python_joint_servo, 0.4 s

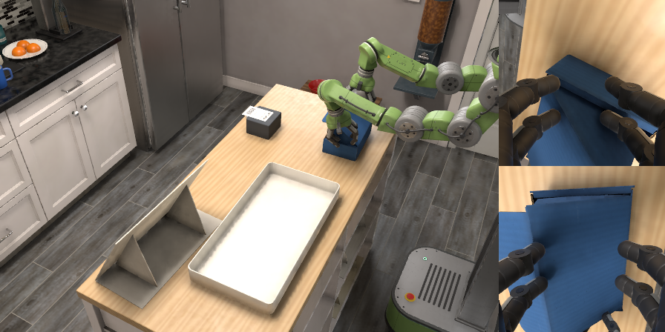R joints -18 8 65 40 127 137 -36, 572 -42 1039, 9 1 -100, -100 -3 -9, 66, tips 19 -41 147, 18 41 147, -18 41 147, -18 -43 147. L joints -3 21 41 41 132 153 -32, 554 111 975, -24 -24 -94, 88 37 -31, 40, tips 19 28 146, 18 -28 146, -18 -28 146, -18 26 146. Torso joints 804. Base. Camera 95 1631 2133, 39 -66 -64, -87 -50 -1
right.servo_j([-0.315, 0.133, 1.129, 0.706, 2.219, 2.391, -0.630])
right.gripper.move(0.066)
right.move_thumb(0.019, -0.041, 0.147)
right.move_index(0.018, 0.041, 0.147)
right.move_middle(-0.018, 0.041, 0.147)
right.move_ring(-0.018, -0.043, 0.147)
left.servo_j([-0.050, 0.358, 0.710, 0.718, 2.304, 2.667, -0.564])
left.gripper.move(0.040)
left.move_thumb(0.019, 0.028, 0.146)
left.move_index(0.018, -0.028, 0.146)
left.move_middle(-0.018, -0.028, 0.146)
left.move_ring(-0.018, 0.026, 0.146)
torso.move(0.804)
base.move(0.000, 0.000, 0.000)

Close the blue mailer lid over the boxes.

right.servo_j([-0.358, -0.160, 1.079, 1.125, 2.353, 2.040, -0.422])
right.move_middle(-0.018, 0.042, 0.147)
right.move_ring(-0.018, -0.038, 0.146)
left.servo_j([-0.050, 0.364, 0.703, 0.718, 2.307, 2.662, -0.560])
left.move_middle(-0.018, -0.026, 0.147)
left.move_ring(-0.018, 0.029, 0.146)
